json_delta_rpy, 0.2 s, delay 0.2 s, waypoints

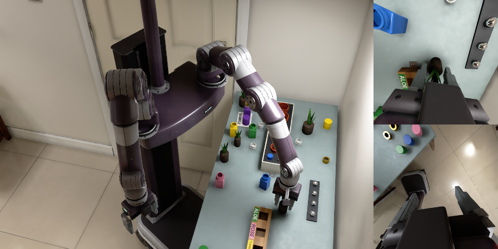R 299 -405 1053, 0 0 -100, 0 -100 0, 94. L 537 90 854, 1 0 -100, 94 35 1, 44. Base. Camera 954 -762 2210, -53 47 -71, 70 71 -5

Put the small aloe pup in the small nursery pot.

{"right": {"position": {"x": 0.3, "y": 0.1, "z": 0.0}, "rotation": {"roll": -0.1, "pitch": 0.0, "yaw": 0.0}}, "left": {"position": {"x": 0.4, "y": -0.3, "z": 0.7}, "rotation": {"roll": 0.0, "pitch": 0.0, "yaw": 0.2}, "grip": 0.42}, "base": {"forward": 0.4, "left": -0.1, "turn_left": 0.0}}
